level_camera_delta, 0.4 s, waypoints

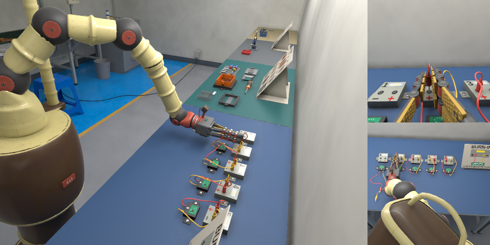R 257 568 880, 92 10 -37, -37 -2 -93, 11. Base. Camera 639, 2 50 87, 100 -5 0

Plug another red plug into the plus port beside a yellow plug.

R500508499500500500489 B500501500
